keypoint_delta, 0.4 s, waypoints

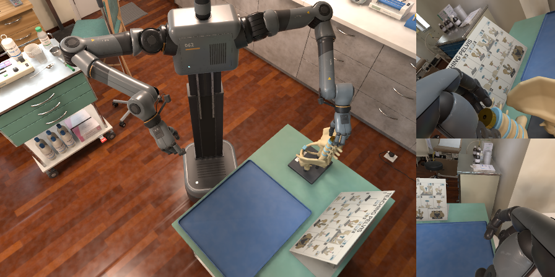R -137 915 604, 43 89 17, 26 6 -96, 28, tips 17 16 108, 27 77 109, 6 43 74, -13 40 67. L 535 1094 744, -1 100 -1, -9 1 100, 35, tips 17 -21 123, 26 -72 124, 6 -72 125, -13 -41 67. Base. Camera 1389, -3 82 57, 100 3 0

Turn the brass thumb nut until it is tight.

R501499501497501504500501495t500500500i500500500m500500500r500500500 L498500501475501493535500507t500501500i500500500m500500499r500500500 B500500500
